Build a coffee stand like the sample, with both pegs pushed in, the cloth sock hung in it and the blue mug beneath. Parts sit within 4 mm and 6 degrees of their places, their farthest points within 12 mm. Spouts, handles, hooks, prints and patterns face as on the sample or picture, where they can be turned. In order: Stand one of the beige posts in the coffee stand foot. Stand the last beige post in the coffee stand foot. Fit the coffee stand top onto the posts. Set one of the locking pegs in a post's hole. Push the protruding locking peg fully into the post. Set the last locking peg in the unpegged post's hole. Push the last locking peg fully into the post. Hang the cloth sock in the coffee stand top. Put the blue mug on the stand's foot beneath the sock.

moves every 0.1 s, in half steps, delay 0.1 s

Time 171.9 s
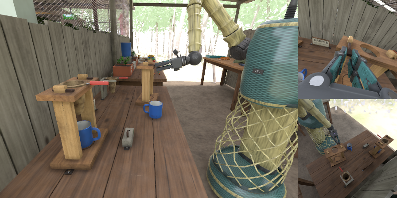C521 R515540498405527513513499599015e578417544

hold
R502500499500500500517
hold
hold
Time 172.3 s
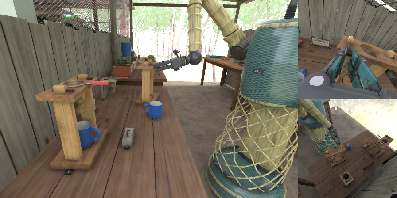C521 R515540498405527513513499599029e579417544

hold
R503494500
R512476499e523480500
R521454494500502500500
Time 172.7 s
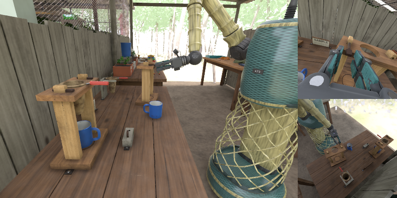C521 R516536498405527513513499599032e580415544

R528436491495506496500
R531434491490512493500
R522450493484520489500
R510470493479524486505e529482521
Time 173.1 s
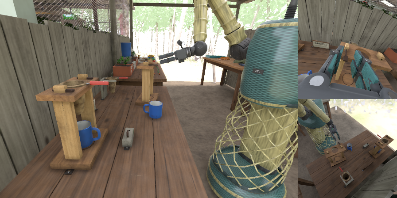C521 R522525496408533519522505597032e591407550

R495484494478526484500
R489488498478526484515
R483490501478526484500
R480490503479526486510
